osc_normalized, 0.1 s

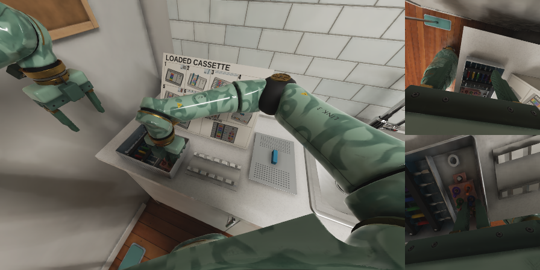R 401 38 44, 1 0 -100, -57 -82 -1, 13. L 509 253 190, 0 1 -100, 82 -57 -1, 78. Base. Head -13 50. Camera 138 -17 468, 63 -14 -77, -22 -97 0

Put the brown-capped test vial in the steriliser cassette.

[0.003, -0.071, 0.082, 0.000, 0.000, 0.000, 0.77, 0.000, 0.000, 0.000, 0.000, 0.000, 0.000, -0.43, 0.000, 0.000, 0.000, 0.000, 0.000]
